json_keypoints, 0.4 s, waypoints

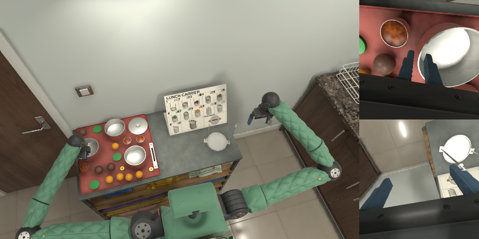R 473 -509 321, 0 0 -100, 0 100 0, 110. L 574 525 86, 0 0 -100, 99 -11 0, 20. Base. Camera -149 150 1611, 49 -14 -86, -23 -97 3
{"right": {"points": [473.0, -508.4, 441.0, 472.8, -573.5, 321.1, 472.8, -443.5, 320.9]}, "left": {"points": [574.4, 524.9, 205.8, 594.3, 522.8, 85.8, 554.5, 527.2, 85.8]}, "base": [0.0, 0.0, 0.000]}

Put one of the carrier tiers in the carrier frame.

{"right": {"points": [472.9, -507.9, 441.2, 472.8, -573.1, 321.3, 472.8, -443.1, 321.0]}, "left": {"points": [574.9, 525.8, 178.7, 595.2, 523.6, 58.8, 555.3, 528.0, 58.6]}}
